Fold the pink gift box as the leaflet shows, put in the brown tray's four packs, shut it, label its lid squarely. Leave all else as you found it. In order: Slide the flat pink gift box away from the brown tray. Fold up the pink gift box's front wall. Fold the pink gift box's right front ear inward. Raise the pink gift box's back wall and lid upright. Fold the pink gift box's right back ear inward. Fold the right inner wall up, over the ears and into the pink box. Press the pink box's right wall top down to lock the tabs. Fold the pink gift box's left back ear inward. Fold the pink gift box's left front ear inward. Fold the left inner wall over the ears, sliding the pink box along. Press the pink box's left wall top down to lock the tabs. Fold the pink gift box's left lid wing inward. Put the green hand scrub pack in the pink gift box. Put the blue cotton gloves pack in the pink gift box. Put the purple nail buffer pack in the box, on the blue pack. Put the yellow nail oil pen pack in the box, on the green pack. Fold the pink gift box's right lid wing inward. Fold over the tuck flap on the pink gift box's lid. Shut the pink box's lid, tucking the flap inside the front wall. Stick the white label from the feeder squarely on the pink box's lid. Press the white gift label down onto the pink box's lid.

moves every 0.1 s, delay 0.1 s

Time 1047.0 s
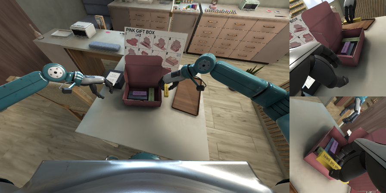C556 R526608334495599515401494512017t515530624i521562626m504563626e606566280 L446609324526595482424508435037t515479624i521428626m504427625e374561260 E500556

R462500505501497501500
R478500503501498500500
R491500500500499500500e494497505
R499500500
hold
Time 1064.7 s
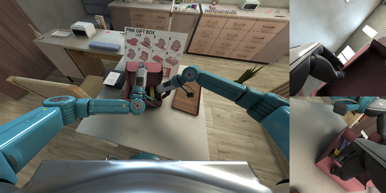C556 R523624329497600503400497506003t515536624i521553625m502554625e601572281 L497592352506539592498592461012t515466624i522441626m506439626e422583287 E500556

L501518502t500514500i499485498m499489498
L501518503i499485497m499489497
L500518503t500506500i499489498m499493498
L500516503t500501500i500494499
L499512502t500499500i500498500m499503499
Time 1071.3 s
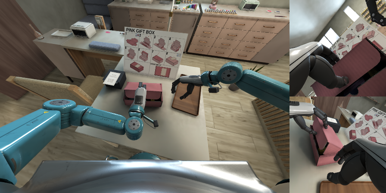C556 R542606322472594480434496575036t515521624i521572625m504572625e622561262 L496609325505569572495572431039t515480624i521427625m504426625e420585284 E500556

L500512496506500500500t500499500
L500510496499500500500
L500509496492500501500
L500506497484500501500i500502501
L500503497479500501500t499499499e495493504
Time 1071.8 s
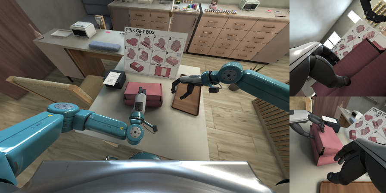C556 R542605322472594480434496575036t515521624i521572625m504572625e622561262 L496614323505566575495575434039t515480625i521426625m504426625e421588282 E500556

L499501498476500502500t500500499i500502500
L500501499475500502500
L500502500475500502500
L500502501475500502500e500491508
L500504503476500501500m500502500
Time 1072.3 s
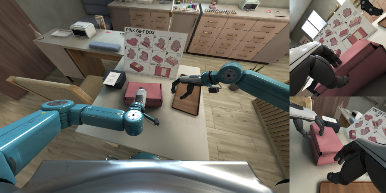C556 R542606322472594480434496575036t515521624i521572625m504572625e622561262 L496616321502591542494542410038t515480624i521427626m504426625e420585285 E500556

L501505503478500501500i500500499
L501505501483500501500i500499500
L500503498489501501500i500499500
L499499496
L499493496
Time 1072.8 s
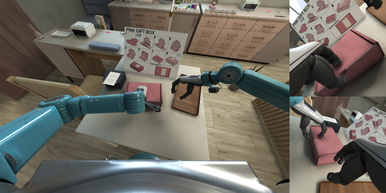C556 R542606322472594480434496575036t515521624i521572625m504572625e622561262 L496618321501599510493510401038t515480624i521427625m504427625e421582287 E500556

L500482497e502492506
L500473499m500499500e503488510
L500473500
L500480500
L500489500
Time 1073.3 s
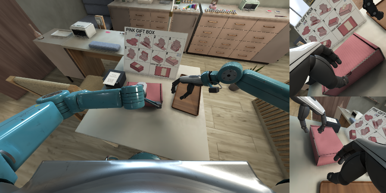C556 R542605322472594480434496575036t515521624i521572625m504572625e622561262 L495608319500600509493509401038t515480624i521427625m504427625e421578290 E500556

hold
hold
hold
B495501500
B483504500
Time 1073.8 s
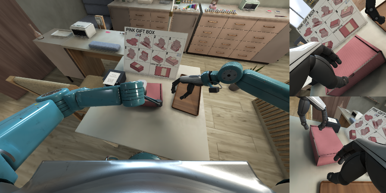C556 R542605322472594480434496575036t515521624i521572625m504572625e622561262 L495606319500600509493509401038t515480624i521427625m504427625e422577291 E500556

B469508500
B460511500
B460511500
B469508500
B486503500
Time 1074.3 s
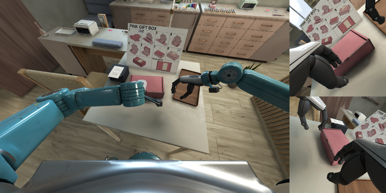C556 R542605322472594480434496575036t515521624i521572625m504572625e623561265 L496606319501600509493509401038t515480624i521427625m504427625e423577293 E500556

hold
hold
L500500501
hold
R500500500
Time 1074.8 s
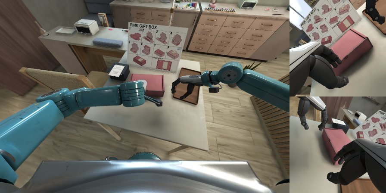C556 R542605322472594480434496575036t515521624i521572625m504572625e622561262 L496606319500600509493509401038t515480624i521427625m504427625e422577291 E500556

hold
hold
hold
L500500501
L497502506502498499500
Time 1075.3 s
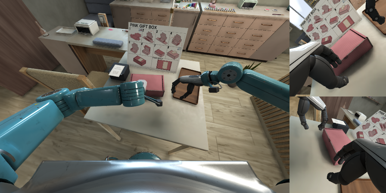C556 R542605322472594480434496575036t515521624i521572625m504572625e622561262 L496606319500600509493509401038t515480624i521427625m504427625e422577291 E500556

L493504514506494498500e494499499
L486506524510490497500e489497499
L479506534515488497500e484496498
L472507542519487496500e480496495
L465505546524487495500e476495494
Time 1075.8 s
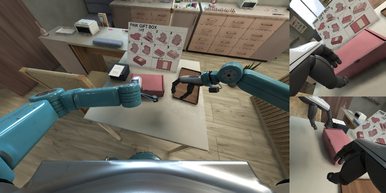C556 R542605322472594480434496575036t515521624i521572625m504572625e622561262 L489608331502597526508526404038t515480624i521427625m504427625e418576290 E500556

L459503547527489495500e473493492
L455501544529493497500e471492491
L453499538530498498500e470491489
L454498530528503500500e470491487
L457499521525508503500e471491485
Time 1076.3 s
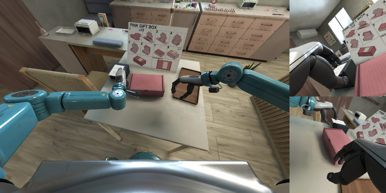C556 R542606322472594480434496575036t515521624i521572625m504572625e622561262 L467608355502572569522567429038t515480624i521427625m504427625e404573286 E500556

L461503512521512505500e473491485
L466509504516514506500e475491485
L470512498511515507500e478491486
L474514494506514507500e481492487
L479514492503512507500e485493488
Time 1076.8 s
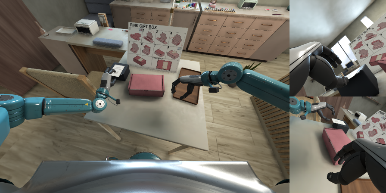C556 R542606322472594480434496575036t515521624i521572625m504572625e622561262 L449611360515550585500586450038t515480624i521427625m504427625e390568278 E500556

L484513492501509506500e489495491
L489510493500506504500
hold
L498501499
L500500500
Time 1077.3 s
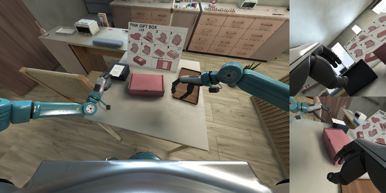C556 R542605322472594480434496575036t515521624i521572625m504572625e622561262 L443615356521550584488587451038t515480624i521427625m504427625e385565274 E500556

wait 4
L501499501
hold
hold
hold
L501501505t500496500i500505500m500505500
L503502511
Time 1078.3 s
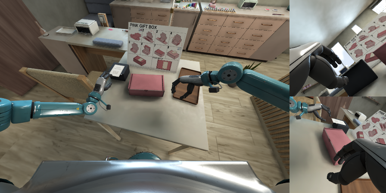C556 R542605322472594480434496575036t515521624i521572625m504572625e622561262 L443615357521550584488587451038t515480624i521427625m504427625e385565274 E500556

L505503518i500505500m500505500
L506504522t500497500i500505500m500505500
L505504522t500497500i500505500m500505500
L504503519t500497500i500505500m500505500
L503502514t500497500i500505500m500505500e510500509
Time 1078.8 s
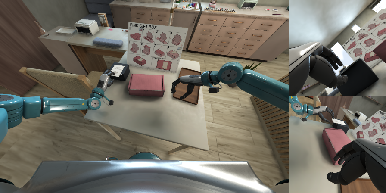C556 R542605322472594480434496575036t515521624i521572625m504572625e622561262 L445617366521550584488587451025t515475624i521435625m504435625e390567279 E500556

L502501509t500497500i500505500m500505500
Lt500496500i500505500m500505500
L501499501t500496500i500506500m500505500
Lt500496500i500506500m500505500
Lt500496501i500506500m500506500
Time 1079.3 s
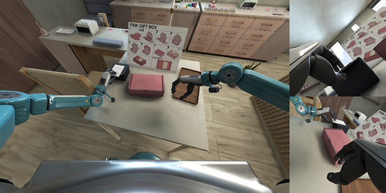C556 R542605322472594480434496575036t515521624i521572625m504572625e622561262 L446617370521550584488587451013t516470624i521443626m504442626e393568281 E500556

Lt499496501i500505500m500506500
Lt499495500i500501499m500502499
Lt500493499i500500499m500500499
Lt500493499i500500499
Lt500496499i500501499
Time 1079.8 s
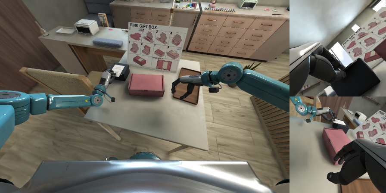C556 R542605322472594480434496575036t515521624i521572625m504572625e622561262 L446617370521550584488587452003t515465625i521448626m504447625e393568281 E500556

Lt501494498i500507498m500503499
Lt501491497i499509497m500504499
Lt501488496i499510496m500504498
hold
L500502500i499510496
Li499511496
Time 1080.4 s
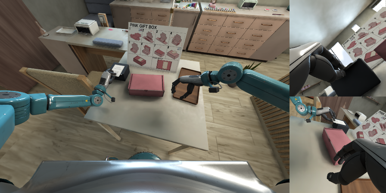C556 R542605322472594480434496575036t515521624i521572625m504572625e622561262 L446617370521550584488587452000t515462624i521449626m504448625e393568281 E500556

R500500503500501501500t500505500i500495500m500495500 L500499500
R499500507501503502500i500491500m500490500 L500493499i499510496
R498499513501506503500i500496500m500496500 L500484498
R497499518501510504500t500504500i500496500m500496500 L499476497
R497499521502511504500i500497500m500497500 L502471496
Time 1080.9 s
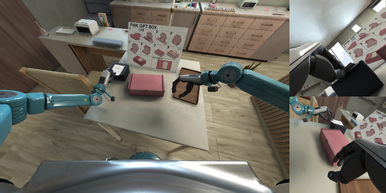C556 R542605324469593482437494578025t515526624i521565625m504565625e622561262 L446614370521550584488587451000t515462624i522453625m504449624e391566281 E500556

R496500523502512505500t500503500 L507472496i499504498e491485499
R497500524502512505500t500499500i499500500m500501500 L515476495500499500500e498489503
R496499523502512505500t500506499i499496499m500498500 L525482492500498500500e505496506
R497498523503511505500t500501500i500499500m500499500 L537487488500497500500e513503511
R496499522503511505500t500504499i500498499 L547493485500497500500e523510516
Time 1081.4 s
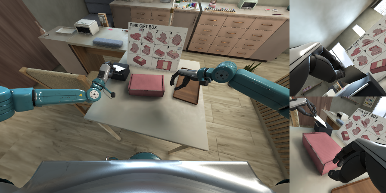C556 R540605337459591492456487589019t516529624i521563625m504564625e619564265 L452601367520550584489587451000t514463624i521454624m504449624e388560281 E500556

R497500523502512505500t501510497i500494498m500496498 L552496484501496500500e531514518
R496499523502512505500t500501500i500500501m500499500 L554497483500495500500e537516518
R496500522502512505500t500504500i500498500m500499500 L555497483500495500500e542517518
R496500522502512505500t499495502i500505501m500503501 L556498483500496500500e546518516
R497500523502512505500 L556497483500496500500e549518513
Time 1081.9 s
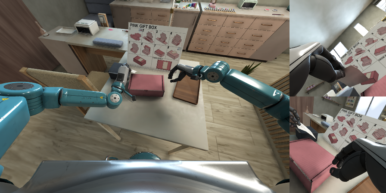C556 R537604349450586505476481595010t516535623i521559625m504561625e615569268 L478598359513550586493587450000t514463624i521454624m504449624e405567290 E500556

R496499523503511505500 L556497483500495500500e553517510
R496499520503510504500 L550497485500496500500t503489497e549514506
R497499516502508503500 L539498488500497500500e539510502
R499500510501506502500 L523498492500498500500e525505501
L510500496
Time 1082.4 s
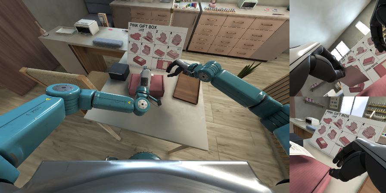C556 R535604360445582518496476597016t515532624i521563625m504563625e608575271 L504597351507550586496587450000t514463624i521454624m504449624e429575294 E500556

hold
hold
hold
hold
L500502501500497495500
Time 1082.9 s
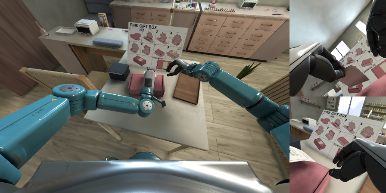C556 R535604361445581519498476597017t515532624i521563625m504563625e608576271 L507597350506550586497587450000t514463624i521454624m504449624e432575294 E500556

L500505502499493489500
L500510502499492487500
R499500500 L500513501500493488500
R495501501 L500514499500496493500
R489502501 L500514496
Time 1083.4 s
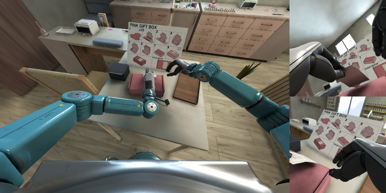C556 R535604361445581519498476597017t515532624i521563625m504563625e608576271 L507601351506550587517585450000t514463624i521454624m504449624e437581291 E500556

R479504501 L499514494
R470506502 L499514493500500500500e502505496
R465507502 L500514492t503488496i499503499e503504496
R465507502 L500514493e503505496
R467508502 L500515493
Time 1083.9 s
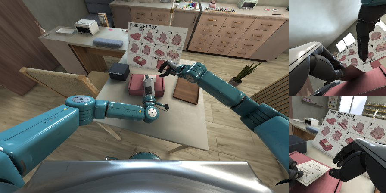C556 R522607362445581519498476597017t515532624i521563625m504563625e600580275 L507608347506550586518585450000t515462624i521452625m504449624e438584288 E500556

R470509502 L499515495
R475509501 L499513497
R482510501 L500510498
R489512500 L500506498
R495513500 Li499506498
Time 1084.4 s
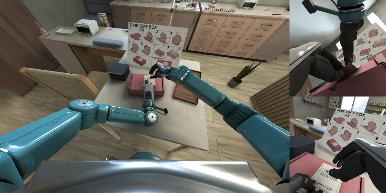C556 R509611363445581519498476597017t515532624i521563625m504563625e588586279 L506615345506550586518585450000t515461624i521451625m504449624e440587286 E500556

R498513500
R500513500
R500511500
R500510500
R500509500t498498500
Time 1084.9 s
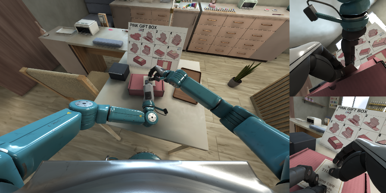C556 R508616363445581520498475597015t517533624i521563625m504563625e586588278 L506615345506550586518585450000t515461624i520451625m504448625e439588286 E500556

R500509500t497497501
Rm500500501
Rt497498501m500501501
Rt498503499i500498499m500499500
Rt498507498i500495499m500498500 Lt501495498i500503499m500502499
Rt498505498i500496499 L500499500t499500500i500499500m500501500
R500510500t499503499 L500498500t500501500m500499500
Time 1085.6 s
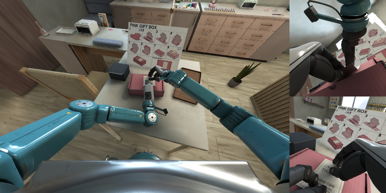C556 R508616364445581520498475597009t516537623i521560624m505562624e586588278 L506615345506550586518585450000t515462624i521451625m504448625e440588285 E500556

Rt499493502i500504501m499501501 L500498500t500501500i500498500m500498500
R500511500m499502502 L500498501t501501500i500494502m500497500
Ri500503501 L500498500t501501499i500494501m500496500
Rt499492502m499503503 Lt501506499i500490499m500492500
Rt499491502m499504503 L500499500t501506499i500488499
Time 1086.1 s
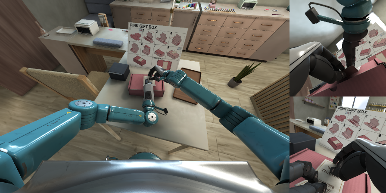C556 R508616364445581521498474597010t516537623i521563625m504560623e585588278 L506614345506550586518585450006t514467625i520448626m504444625e439587286 E500556

Rt499490502 Lt501506499i501490500
R500501501500500500500t498489502m499506504 L500501501t501503500m500498501
Rt498489502
Rt498490502m499506503
Rt498492502 Lt502502500
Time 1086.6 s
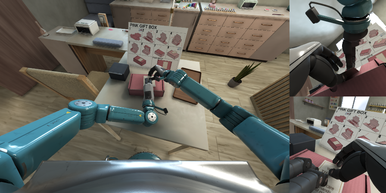C556 R508616364445581521498474596018t516531624i521563625m504564627e585588278 L506614345506550586518585450019t515472624i521438625m504438625e439587286 E500556

R500503499 Lt502502501
R500505499499500500500t497493501m501499499
R500510498498500499500t497494501m501497498 L501501500t502501501
R500514497497500499500m501497498 L501501499
R500514498t496493501m500498499 L501500497
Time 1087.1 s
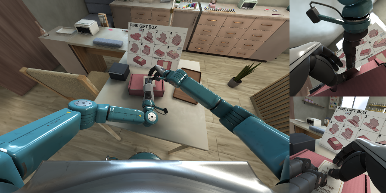C556 R508616364445581520498474597017t517531624i521563625m504564626e585588278 L506614345506550586518585450019t515472624i521438625m504438625e439587286 E500556

R500514499t495492501 L500499494
Rm500498499 L498498489e495507494
Rt494492501 L498497484e492511490
R500513498 L498496480t500498499e492514487
R500512498t491494501 L496497483t499498500e491514486
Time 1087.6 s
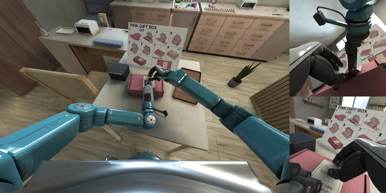C556 R508616364444581519498475597018t519530624i521563625m504563625e586588279 L505613341506550587518585450020t517473625i521438625m504438625e437590284 E500556

R500510495 L493498487t498497500e490513486
R499507493t490493501m499498501 L489497487t499497500e487510487
R499501492500500499500t489492501 L482496488
R500494492 L476494491
R501488491501500499500m500499500 L469492494
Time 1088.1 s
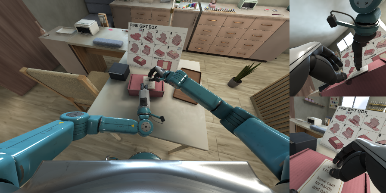C556 R507615362445581520498475597017t513531624i521563625m503562626e586589277 L499611333506550586518585450017t516469625i521438625m504438625e430595277 E500556

R500486488m501500500 L465489496
R499489481503500500500t504503500m501501500 L461487499e462488499
R498495477504500501500t507506499 L459485501e460484499
R499499479 L458484503e459482497
R499500485502500500500 L460484503e462481494
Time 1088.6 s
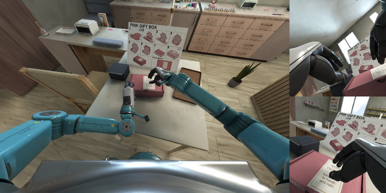C556 R507611353445580523498471596019t513528625i521563625m504563626e589591272 L480605332506550586518585450016t516469625i521438625m504438625e411590276 E500556

R499500493t501502500 L467487502
L478491502
R500500500 L489496501
hold
hold
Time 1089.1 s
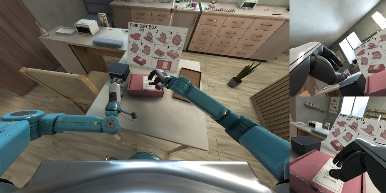C556 R507611350445580524498470595017t515531624i521563625m504563626e590593270 L467600333506550586518585450016t516469625i521438625m504438625e397583273 E500556

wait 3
L500501500
hold
hold
R499504497
R498509495
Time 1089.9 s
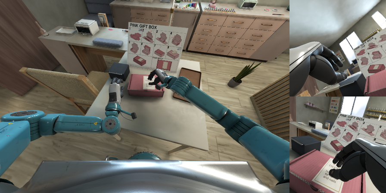C556 R507611350445580524498470595017t515531624i521563625m504563626e590593270 L467600333506550586518585450016t516469625i521438625m504438625e397583273 E500556

R497513494
R498515495500501500500
R499515497
R500514498
R500511496500500500500
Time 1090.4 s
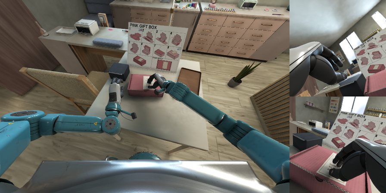C556 R506616348445580525499469595015t516533624i521563625m504563626e589596267 L467600333506550586518585450016t516469625i521438625m504438625e397583273 E500556

R500507495500500499500t498496501
R500500494500500499500t497494501e503499498
R499493494t496492501e504497501
R500487497t496492501e504496504
R500485499t499497501
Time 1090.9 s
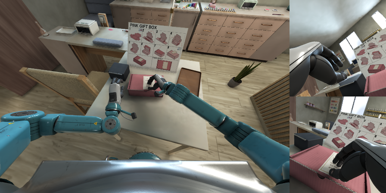C556 R506615345445580526499469595017t515531624i521563625m504563626e590596265 L467600333506550586518585450016t516469625i521438625m504438625e397583273 E500556

R500490500t501501500
hold
hold
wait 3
R506496499500500499500t500494500i500506500m500506499 L498498500t500505500i500494500m500494500
R514492499500499498500t500489500i500512500m500512499 L496496500t500511500i500489500m500489500
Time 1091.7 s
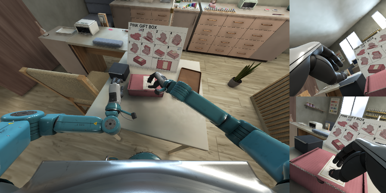C556 R506612345445580525499469595018t515530624i521563625m504563626e591595266 L467600333506550586518585450017t516469625i521437625m504438626e397583273 E500556

R523486499500499497500t500484500i500516500m500516500 L494493500t500516500i500484500m500484500
R528483499499499496500t500483500i500518500m500517500 L493491500t500518500i500483500m500483500
R531481498498498496500t500482500i500518500m500517500 L493490499t500518500i500483500m500482500
R531481498498498496500t500483500i500517500m500517500 L492490499t500518500i500483500m500483500
R531481498499498496500 L492490500
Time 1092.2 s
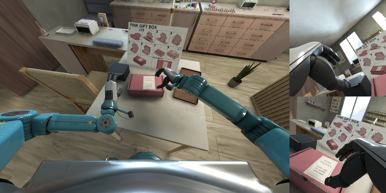C556 R519604344450583523495470595067t515507624i521588625m504588625e601587266 L464596332506550586518585450065t515493625i521413625m504413626e394581272 E500556

R531481498499498496500i500505500e526473497 L492490500
R532481499499499495500e526471496 L492490500
R531481499498499495500 L492490499
R531481498498498496500 L492490499
R530481498499498496500 L492491500e493491500
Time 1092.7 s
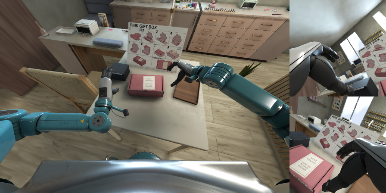C556 R536594343456588520490473596084t515498624i521596625m504596625e614574265 L460590332506550586518585450083t515502625i521405625m504405626e390577271 E500556

R525484499499499497500 L494492500
R518489499499499498500 L496494500
R510494500 L497497500
R504498500500500499500
R500500500
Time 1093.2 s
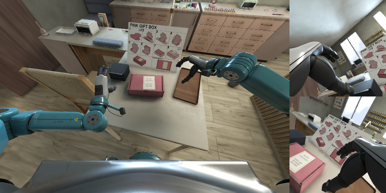C556 R546588343459589518487475596084t515498624i521596625m504596625e621565261 L457587332506550586518585450083t515502625i521405625m504405626e387574270 E500556

hold
hold
hold
hold
hold
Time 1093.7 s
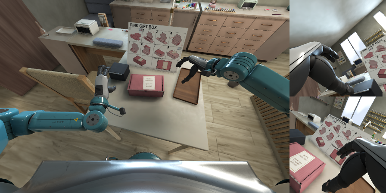C556 R546588343460590518487475596084t515498624i521596625m504596625e621565261 L457587332506550586518585450083t515502625i521405625m504405626e387574270 E500556

hold
hold
hold
hold
hold
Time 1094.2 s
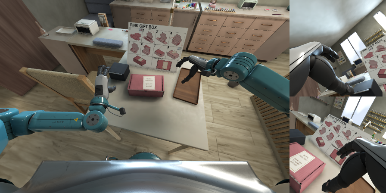C556 R546588343460590518487475596084t515498624i521596625m504596625e621565261 L457587332506550586518585450083t515502625i521405625m504405626e387574270 E500556

done
